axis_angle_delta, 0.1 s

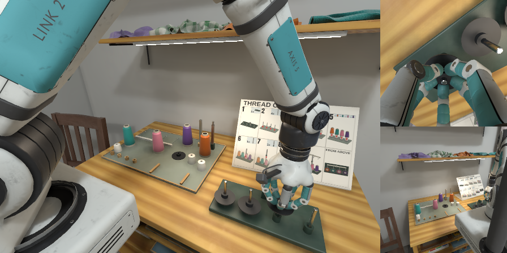R 428 -352 98, 0 1 -100, 100 1 0, 16, tips 0 -14 147, 15 -5 147, 9 13 147, -11 14 146, -16 -5 147. Base. Camera 11 -301 490, 80 43 -42, 46 -89 -3

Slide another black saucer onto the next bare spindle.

position: 0.1 0.0 -1.9; gripper: 0.2; thumb: 0.0 0.8 -0.4; index: -0.7 0.3 -0.4; middle: -0.9 -1.1 -0.8; ring: 0.7 -0.7 -0.5; little: 0.9 0.1 -0.5
base: 0.0 0.0 0.0
